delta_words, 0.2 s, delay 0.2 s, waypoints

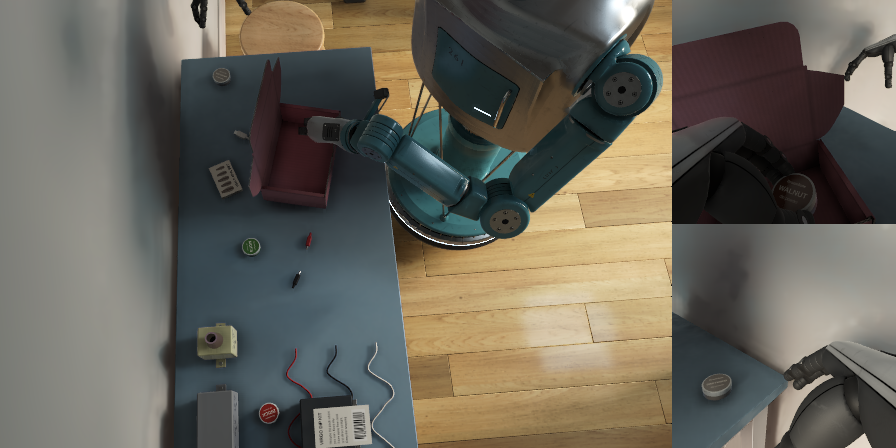R -284 1152 974, 17 81 -56, -92 -7 -38, 96, tips 15 -12 123, 21 106 124, 4 106 125. L -27 1091 625, 0 87 50, 100 3 -5, 37, tips 16 -21 124, 21 -73 125, 5 -73 125. Base. Camera 1221, -1 94 35, 100 1 0

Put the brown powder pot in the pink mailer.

R right 0 tipaway 0t500500500i500500500 L left 21 down 14 away 17 tipnear 1 cw 6 tipleft 1 close 14t501489498i500507498m500502500 B500500500
